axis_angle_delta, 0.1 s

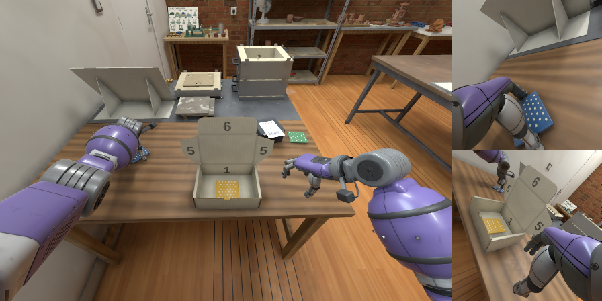R 515 -121 863, 5 6 -100, 66 74 8, 67, tips 15 6 124, 24 88 126, 6 88 125, -10 40 66. L 604 530 755, 0 0 -100, -43 -90 0, 96, tips 16 9 124, 24 -103 125, 7 -103 125, -10 -40 66. Base. Head 14 45. Camera 168 19 1309, 69 17 -71, 23 -97 0

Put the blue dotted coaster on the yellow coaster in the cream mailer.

right position: 0.0 0.0 0.0; gripper: 6.7; thumb: 0.0 0.0 0.0; index: 0.0 0.0 0.0; middle: 0.0 0.0 0.0; ring: 0.0 0.0 -0.1
left position: 0.0 0.0 0.0; gripper: 9.0; thumb: -0.1 -0.7 0.0; index: 0.0 0.4 0.0; middle: 0.0 0.6 0.0; ring: 0.0 0.0 0.0
base: 0.0 0.0 0.0
